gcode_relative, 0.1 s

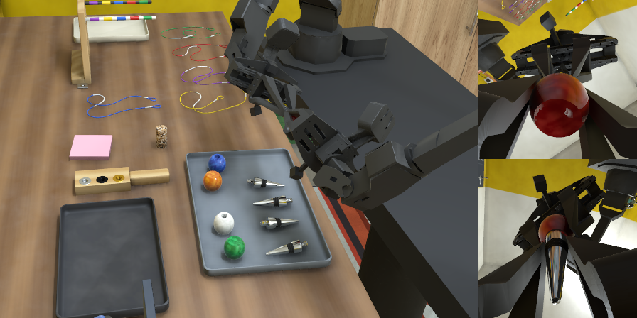R 343 22 192, -10 99 -3, -87 -10 -47, 18. L 337 49 191, 6 -100 -1, 61 3 79, 29. Camera 699 801 694, -27 -77 -58, -95 30 6

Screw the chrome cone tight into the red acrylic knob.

T1 G91 G1 X0.6 Y0.1 Z0.4 A-1.2 B12.2 C-0.7 S13.3
T2 G91 G1 X0.0 Y0.0 Z-0.7 A0.9 B-12.2 C-0.2 S25.9
